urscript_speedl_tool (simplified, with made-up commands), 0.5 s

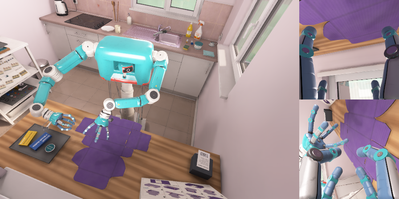R -425 835 533, 90 40 -16, -16 67 72, 39, tips 0 -27 123, 26 0 123, 0 26 123, -26 0 123. L -254 845 469, -32 70 -64, 91 42 0, 126, tips 0 73 123, 73 0 123, 0 -73 123, -73 0 123. Base. Camera 1840, 7 72 69, 100 -10 0

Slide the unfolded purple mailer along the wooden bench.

right: speedl(in_tool([0.000, 0.000, 0.000, 0.00, 0.00, 0.00]), a=5)
right: rq_move(175)
right: set_thumb([0.000, 0.000, 0.000])
right: set_index([0.000, 0.000, 0.000])
right: set_middle([0.000, 0.000, 0.000])
right: set_ring([0.000, 0.000, 0.000])
left: speedl(in_tool([0.062, 0.131, -0.023, -0.65, 0.53, -0.43]), a=5)
left: rq_move(0)
left: set_thumb([0.000, 0.000, 0.000])
left: set_index([0.000, 0.000, 0.000])
left: set_middle([0.000, 0.000, 0.000])
left: set_ring([0.000, 0.000, 0.000])
set_base([0.000, 0.000, 0.000])
